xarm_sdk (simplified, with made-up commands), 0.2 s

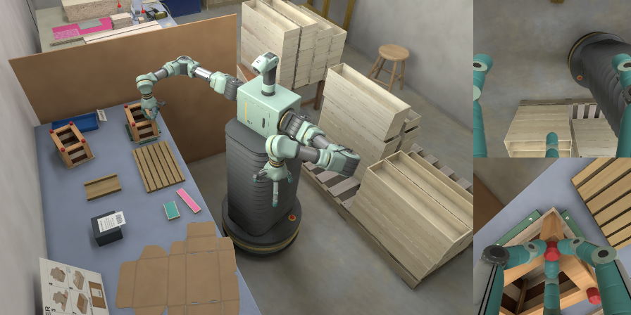R 361 -571 140, 0 0 -100, 100 5 0, 16, tips 0 -16 145, 14 8 146, -14 7 145. L 382 353 320, 0 0 -100, 24 -97 0, 142, tips 0 82 147, 71 -41 147, -71 -41 147. Base. Camera 1144 899 1444, -49 -49 -72, -71 71 0
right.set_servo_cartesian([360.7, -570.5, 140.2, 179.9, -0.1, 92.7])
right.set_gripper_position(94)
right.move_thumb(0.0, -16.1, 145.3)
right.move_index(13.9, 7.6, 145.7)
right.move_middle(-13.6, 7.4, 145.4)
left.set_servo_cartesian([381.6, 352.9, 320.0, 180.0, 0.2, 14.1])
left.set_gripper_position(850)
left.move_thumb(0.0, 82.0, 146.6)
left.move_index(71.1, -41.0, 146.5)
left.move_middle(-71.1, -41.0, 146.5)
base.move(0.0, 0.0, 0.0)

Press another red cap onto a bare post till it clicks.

right.set_servo_cartesian([361.1, -570.5, 142.5, 179.9, -0.1, 92.7])
right.set_gripper_position(2)
right.move_thumb(0.0, -6.7, 141.2)
right.move_index(0.0, -0.3, 137.8)
right.move_middle(-0.2, 0.5, 138.3)
left.set_servo_cartesian([381.7, 353.2, 319.9, 179.9, 0.2, 14.1])
